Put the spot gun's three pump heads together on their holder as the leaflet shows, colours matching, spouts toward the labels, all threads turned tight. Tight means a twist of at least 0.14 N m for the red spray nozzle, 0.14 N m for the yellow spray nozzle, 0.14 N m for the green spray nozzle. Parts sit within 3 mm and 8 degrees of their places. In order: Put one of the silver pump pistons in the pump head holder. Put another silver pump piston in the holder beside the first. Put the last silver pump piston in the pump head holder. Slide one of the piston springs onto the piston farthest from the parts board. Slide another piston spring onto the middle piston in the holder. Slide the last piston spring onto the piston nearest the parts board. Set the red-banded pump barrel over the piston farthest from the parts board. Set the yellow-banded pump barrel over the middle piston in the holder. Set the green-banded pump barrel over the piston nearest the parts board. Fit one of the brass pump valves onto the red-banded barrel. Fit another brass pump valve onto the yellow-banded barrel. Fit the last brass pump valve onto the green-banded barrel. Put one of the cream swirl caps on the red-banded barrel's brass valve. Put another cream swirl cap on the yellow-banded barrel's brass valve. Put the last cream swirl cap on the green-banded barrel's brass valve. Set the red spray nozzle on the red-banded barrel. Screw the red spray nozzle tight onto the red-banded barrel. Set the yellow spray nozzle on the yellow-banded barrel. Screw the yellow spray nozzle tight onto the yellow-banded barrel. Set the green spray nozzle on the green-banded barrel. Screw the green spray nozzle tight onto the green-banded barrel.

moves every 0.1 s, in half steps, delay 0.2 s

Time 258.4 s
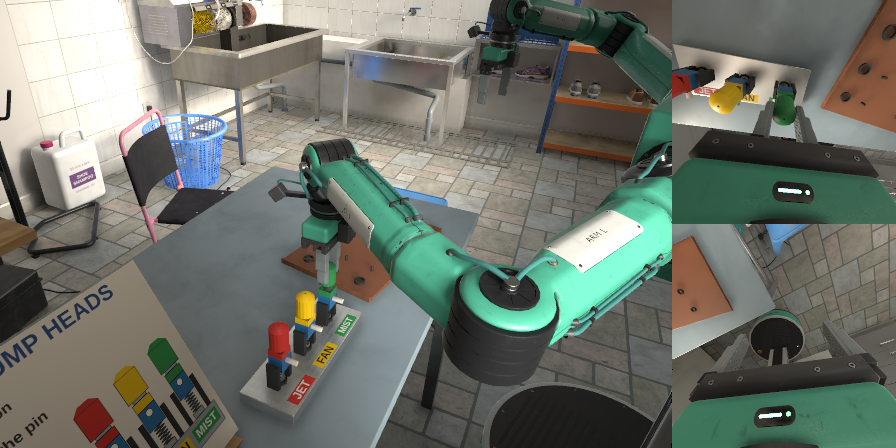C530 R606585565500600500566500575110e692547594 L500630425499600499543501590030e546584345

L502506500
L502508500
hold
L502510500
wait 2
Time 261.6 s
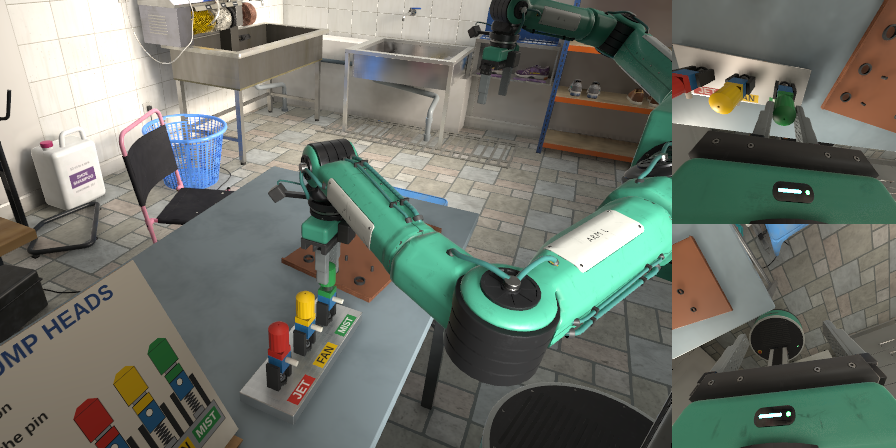C530 R606585565500600500566500575110e692547594 L500630424499600499543501590030e546584345

hold
hold
hold
hold
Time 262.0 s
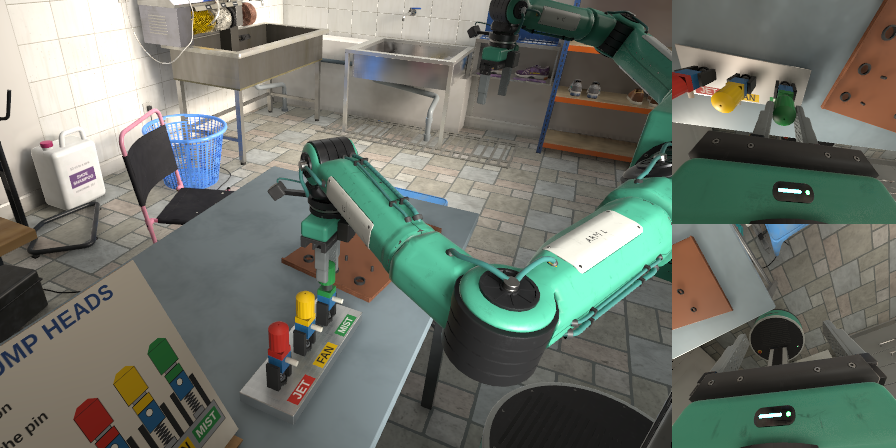C530 R606585565500600500566500575110e692547594 L500629424499600499543501590030e546584345

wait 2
L502500502
L502502502
L502502502
hold
L504500499
L504502499
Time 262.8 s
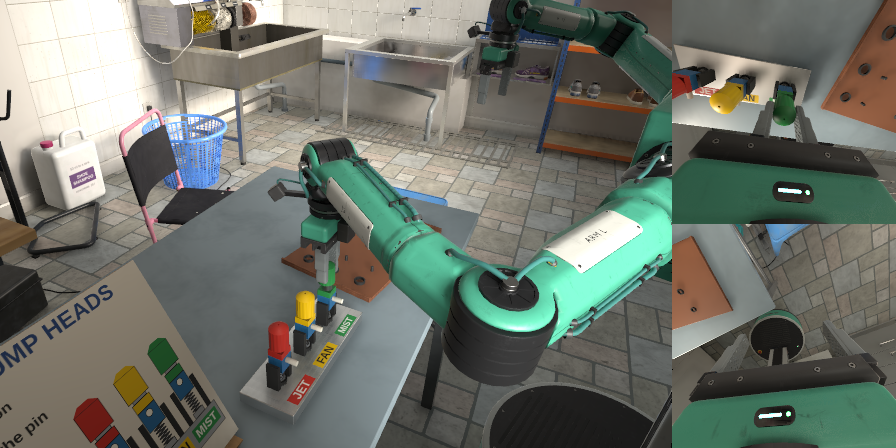C530 R606585565500600500566500575110e692547594 L500629425499600499543501590030e546584345

hold
L502500500
L502500500
L502502500
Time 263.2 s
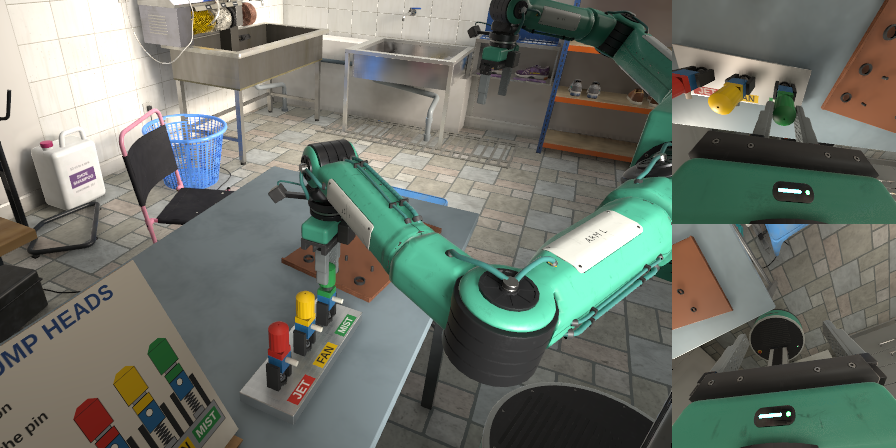C530 R606585565500600500566500575110e692547594 L500630424499600499543501590030e546584345

hold
L502502500
hold
hold
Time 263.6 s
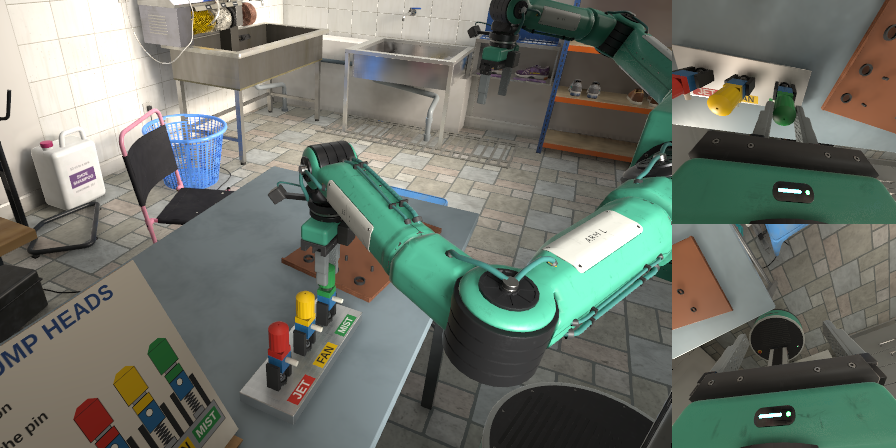C530 R606585565500600500566500575110e692547594 L500631425499600499543501590030e546584345

L502502502500542500505
L504502501500586500500
L504502499500600500500
L502502500500602500500
